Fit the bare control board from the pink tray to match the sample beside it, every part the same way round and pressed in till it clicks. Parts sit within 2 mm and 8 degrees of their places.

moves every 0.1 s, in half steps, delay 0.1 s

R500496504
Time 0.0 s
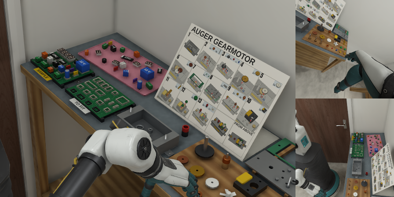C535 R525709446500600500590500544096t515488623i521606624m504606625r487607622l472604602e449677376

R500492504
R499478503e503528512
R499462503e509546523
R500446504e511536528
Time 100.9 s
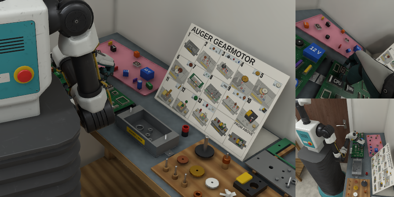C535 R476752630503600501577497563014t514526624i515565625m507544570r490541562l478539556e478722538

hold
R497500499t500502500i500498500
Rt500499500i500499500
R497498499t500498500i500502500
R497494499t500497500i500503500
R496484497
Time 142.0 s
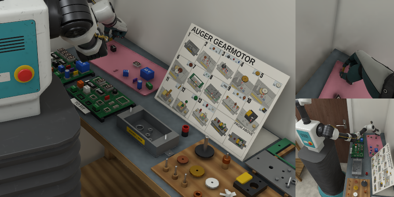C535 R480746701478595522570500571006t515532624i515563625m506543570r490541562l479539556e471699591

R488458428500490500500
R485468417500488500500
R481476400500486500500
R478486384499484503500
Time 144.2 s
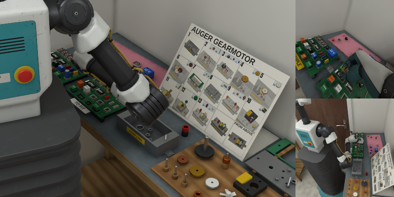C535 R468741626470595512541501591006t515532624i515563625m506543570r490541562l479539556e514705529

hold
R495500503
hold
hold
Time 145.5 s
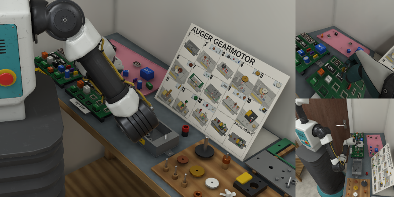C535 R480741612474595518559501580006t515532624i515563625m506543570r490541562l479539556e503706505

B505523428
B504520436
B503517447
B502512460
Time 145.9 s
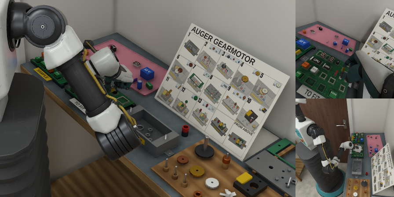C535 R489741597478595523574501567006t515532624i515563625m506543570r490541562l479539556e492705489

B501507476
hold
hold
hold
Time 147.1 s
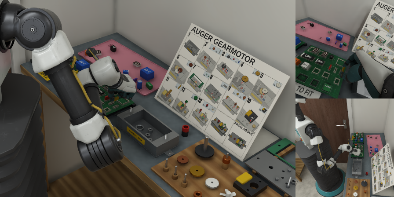C535 R491747592479595524578502563006t515532624i515563625m506543570r490541562l479539556e482710485

R498512501
R498502501
hold
hold
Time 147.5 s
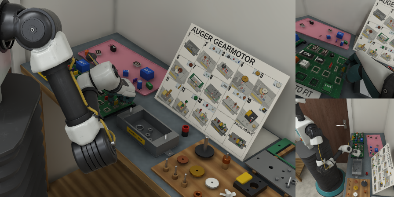C535 R491749593479595524578501563006t515532624i515563625m506543570r490541562l479539556e481710485

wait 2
R497500504495500494500
R495502504491502491500
R494502507489502490500
R496502506487502491500
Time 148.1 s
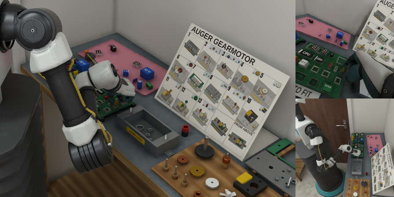C535 R491750593483596521578501562006t515532624i515563625m506543570r490541562l479539556e475714488

R497504504
R496506502496500497500
R498508501
R498508501
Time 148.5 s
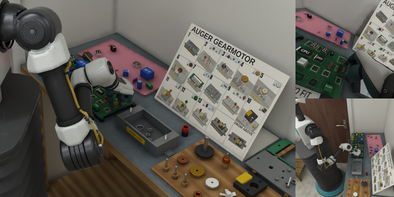C535 R491751593486598516579501562006t515532624i515563625m506543570r490541562l479539556e472716491

hold
hold
hold
Rt500502500i500498500
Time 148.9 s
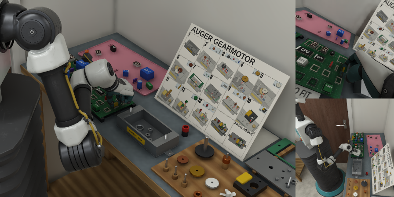C535 R491751593487598516579501562006t515532624i515562625m506543570r490541562l479539556e471716490

R498500501t501500500i500499500
R498498501t500498500i500502500
R499494503t500496500i500504500
R499486503
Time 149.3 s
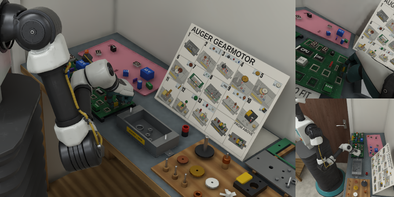C535 R491752593486598516579501562008t515530625i515564626m506543570r490541562l479539556e472716491

R498478501t500497500m500500501r500500501l500500501
R496472500497500499500m500500502r500500502l500500502
R493470499496500495500
R487476495488500488500t500499500m500500502r500500502l500500502
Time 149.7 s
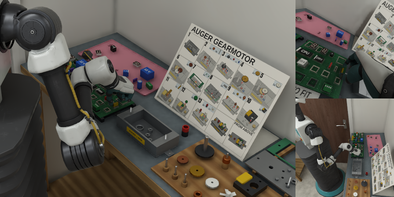C535 R491748593487598515579501562013t515527625i515567626m506543572r490541563l478539557e472716492

R480488490479500483500m500500502
R478500491478500482500r500499501
R480508492482500484500r500499501
R488510494
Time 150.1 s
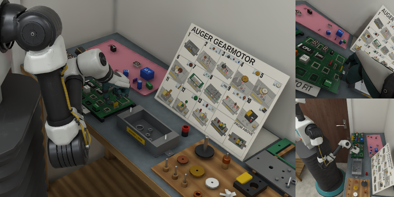C535 R488746591498600503579500562014t515527625i515567626m506543573r490541565l478539559e457722498

R496510497
R500514500498500501500
R499518498m500500501
R496522495496500502500
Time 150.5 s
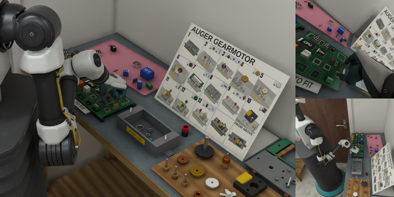C535 R488748590500600500579500562013t515527625i515567626m506543574r490540565l478539559e456722499

R495528494495500503500
R494534492493500503500
R496540491491500504500
hold
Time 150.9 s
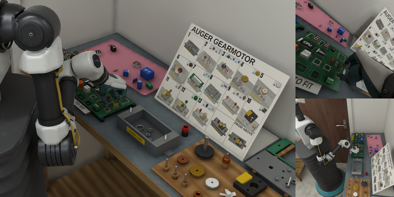C535 R488748590502600501578498562013t515527625i515566625m507543574r490540565l478539559e455722498

Ri499501501
Ri499502501
Ri499503501
hold
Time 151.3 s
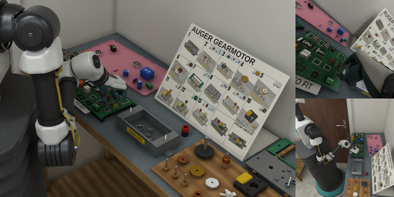C535 R488749590502600501578498562013t515527625i515565624m507543574r490540565l478539559e455722498

R494526492492502506500i499504502
R496504495495502504500
R500490504497500504500i499504502
R507484519
R514482544498496501500t500501500i500499500
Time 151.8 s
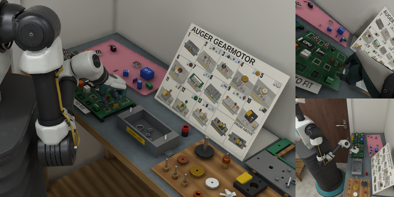C535 R488748591501600501579499562015t515526625i515569626m507543574r490540565l478539559e457722500

R525486570498496501500i500497500
R533492593500494500500i500497499
R542494606500494500500
R544496612500492500500
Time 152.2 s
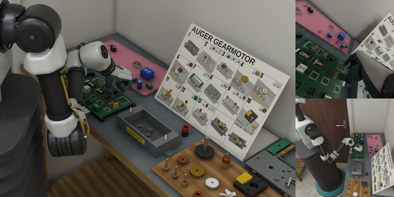C535 R494746605500600500576500565013t515527625i515566626m507543574r490540565l478539559e463721517

R546496611500492500500
R544496607502492499500
R540496598502494499500
R532500580502496499500
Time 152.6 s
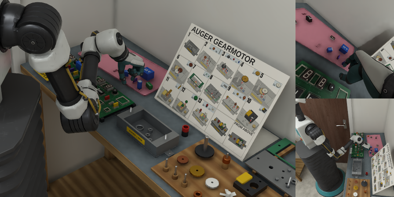C535 R503746628500600499573501568012t515527625i515566625m507543574r490540565l478539559e468716537

R520508557502496499500
R510514531
R502516510
R500512500
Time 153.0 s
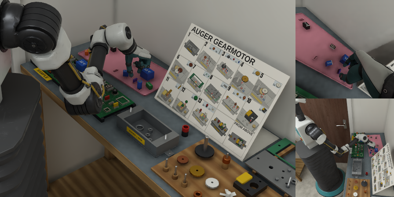C535 R508748639500600500571500570012t515527625i515566625m507543574r490540565l478539559e468713545

hold
R496500497
hold
hold
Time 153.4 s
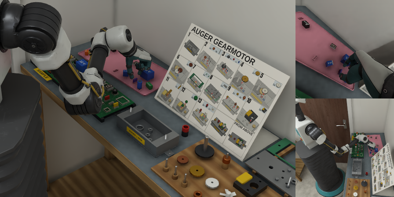C535 R508750638500600500571500570012t515527625i515566625m507543574r490540565l478539559e468714544

hold
hold
R498496496
R500494496
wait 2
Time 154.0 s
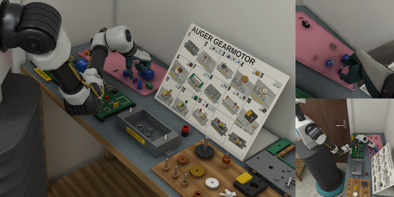C535 R508750638500600500571500570012t515527625i515566625m507543574r490540565l478539559e468714544

hold
R496504497500498500500
R496514497500496500500
R496520495
R496518497t500505500i500496500
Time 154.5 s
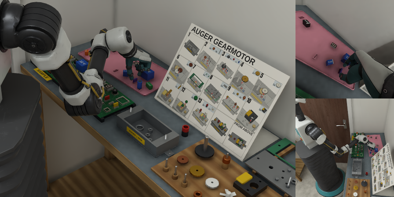C535 R508752638500600500570500571012t515527625i515566625m507543574r490540565l478539559e468714543

R497512499
R497506499t500505500i500496500
Ri501495500
Rt500503499i500498499
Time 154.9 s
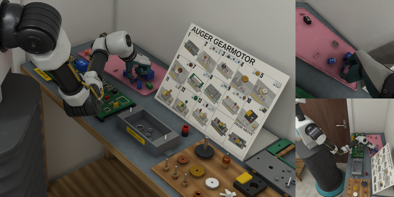C535 R507755638500600500570500571007t515531625i515563626m507543574r490540565l478539559e467714543

Rt500504499i500497499m500500498r500500499l501500499
Ri500498499m500500497r500500498l501500498
Rr500500497
Rm500500497l500500498
hold
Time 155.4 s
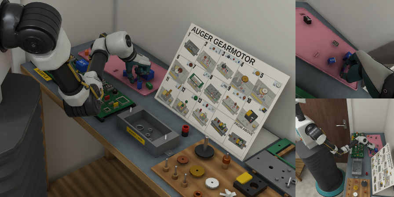C535 R507755638500600500570500571006t515532625i515563625m507543571r491540563l479539557e467714543

hold
R499488498
R498478496
R491460486
R481450469500502500500
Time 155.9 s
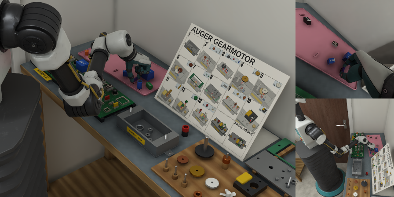C535 R507752637500600500570500571006t515532625i515563625m507543570r491540562l479539556e468714542

R466450439500504500500
R453458411500506500500
R441474391501508502500
R436488384501508502500
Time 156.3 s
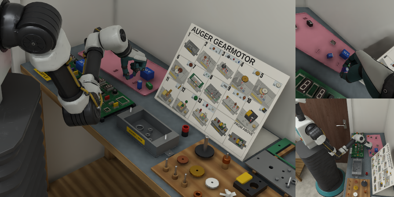C535 R501744624500600500572500569006t515532625i515563625m507543570r491540562l479539556e466719528

R437498386501508502500
R446502400500508500500
R459514424498506501500
R473524453498504501500
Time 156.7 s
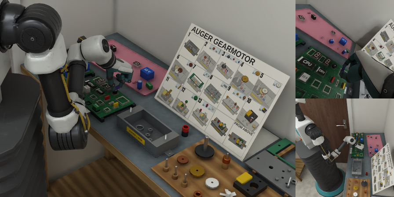C535 R489743602500600502576499565006t515532625i515563625m507543570r491540562l479539556e457723510

R485526478
R493522494
hold
R498504501
